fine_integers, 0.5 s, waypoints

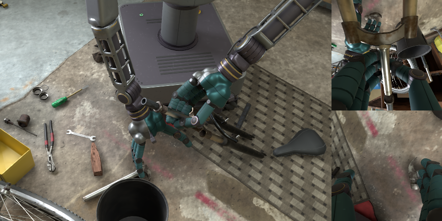R 550 -172 93, 31 38 -87, 19 -92 -33, 202, tips 0 -120 231, 37 118 234, 0 117 234, -37 118 234. L 611 -146 401, 17 -66 -74, 98 15 10, 0, tips 0 10 231, 37 -6 234, 0 -12 235, -37 -1 232. Camera 1372 -420 1402, -62 18 -76, 20 98 7
54953,-17169,9257,-27218,-1865,-4906,20170,0,-12007,23148,3685,11755,23427,0,11670,23447,-3685,11828,23355,61074,-14625,40110,16481,18396,-5324,0,0,1048,23064,3685,-583,23450,0,-1221,23513,-3685,-68,23181

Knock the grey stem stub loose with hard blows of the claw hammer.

53738,-16136,9152,-27103,-1688,-4881,20170,0,-11997,23154,3685,11720,23440,0,11664,23453,-3685,11236,23654,60999,-14527,40407,16569,18409,-5279,24,0,-470,22318,3685,328,23048,0,-43,23023,-3685,327,22964
